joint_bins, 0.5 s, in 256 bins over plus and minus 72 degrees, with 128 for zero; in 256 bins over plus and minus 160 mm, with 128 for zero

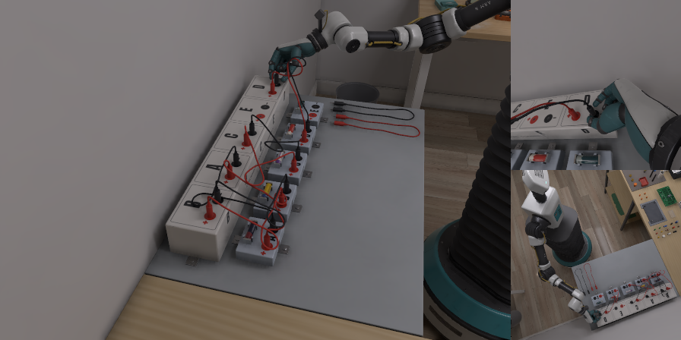R joints 22 45 79 30 -43 79, 607 -561 929, 70 35 -63, 44 -90 -1, 12, tips 15 28 124, 15 65 125, 6 44 74, -10 40 66, -21 39 60. Torso joints 314. Base. Camera 1333 447 1576, -42 -66 -63, -84 55 -2

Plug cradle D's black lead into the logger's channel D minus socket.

131 128 131 127 123 129 30 128 128 128 128 128 128 128 128 128 128 128 128 128 128 128 128 128 128 128
